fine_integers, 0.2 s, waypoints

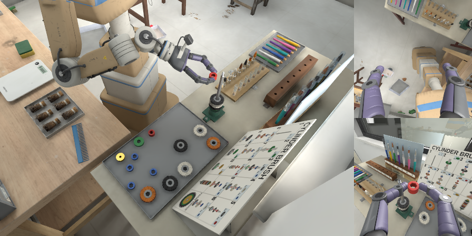R 534 -288 259, 91 12 -40, 14 -99 0, 21, tips 0 -18 145, 0 19 146. L 421 213 479, 0 0 -100, 0 -100 0, 126, tips 0 75 146, 0 -74 147. Base. Camera 622 -822 804, -20 51 -83, 93 37 1
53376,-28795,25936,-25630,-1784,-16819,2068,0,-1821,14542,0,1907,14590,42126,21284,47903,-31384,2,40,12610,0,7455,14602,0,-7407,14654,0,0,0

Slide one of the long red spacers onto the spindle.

55304,-25712,26933,-25367,-2485,-16424,569,0,-1023,14273,0,721,14204,42156,21341,47890,-31402,-3,29,12610,0,7454,14602,0,-7407,14654,12,-3,2
